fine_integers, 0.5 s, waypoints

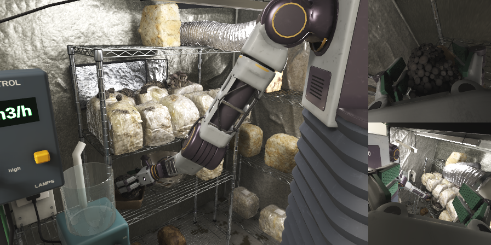R 372 -85 812, -15 99 -7, 99 15 -6, 112. L 360 777 117, 8 90 -42, 99 -11 -5, 93. Camera -592 392 739, 94 12 -32, 14 -99 1
37160,-8467,81163,-11758,-12925,-10202,11191,35988,77660,11734,-16338,-14163,-9865,9301

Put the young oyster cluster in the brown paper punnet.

37123,-8496,81170,-11746,-12925,-10211,11194,36913,79716,8850,-17122,-14864,-9164,8424
